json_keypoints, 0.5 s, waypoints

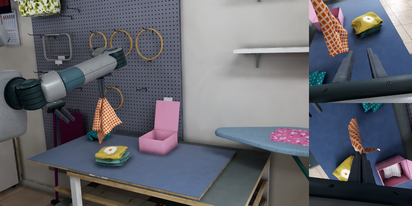R 679 -97 350, 5 0 -100, 85 -53 4, 2. L 578 89 207, 2 -83 -55, -100 0 -4, 36. Base. Camera -739 -1284 657, 85 49 -20, 49 -87 -4
{"right": {"points": [672.5, -97.6, 469.8, 669.7, -91.5, 349.5, 688.1, -103.0, 350.5]}, "left": {"points": [575.2, 188.5, 273.6, 549.7, 88.6, 206.2, 605.6, 88.5, 208.4]}, "base": [0.0, 0.0, 0.000]}

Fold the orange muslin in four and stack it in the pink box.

{"right": {"points": [629.8, -82.8, 516.7, 622.8, -78.8, 396.5, 641.8, -85.3, 396.9]}, "left": {"points": [564.8, 197.2, 255.0, 536.4, 88.1, 205.1, 592.4, 87.6, 205.8]}}
